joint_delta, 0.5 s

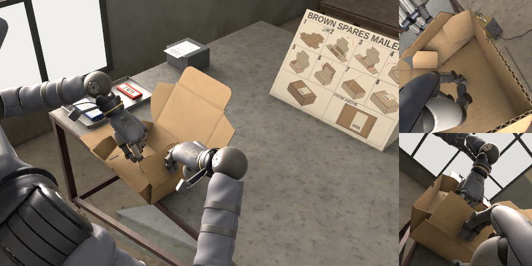R joints 28 27 -21 110 81 -80 -45, 464 -68 804, 9 34 -94, 5 94 34, 34, tips 15 22 124, 23 70 125, 7 72 125, -10 40 66, -21 39 60. L joints 37 44 -43 109 78 -72 -42, 467 133 734, 11 -1 -99, -8 100 -2, 0, tips 32 -78 95, 29 -110 121, 6 -40 64, -10 -37 59, -22 -38 54. Torso joints 548. Base. Camera -80 -682 1565, 56 56 -61, 72 -70 1

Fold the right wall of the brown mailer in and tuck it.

R530488465498463484535502t500500500i501503501r500500500l500500500 L505493487497479491511500i501501500m500500500r500500500l500500500 B500500500
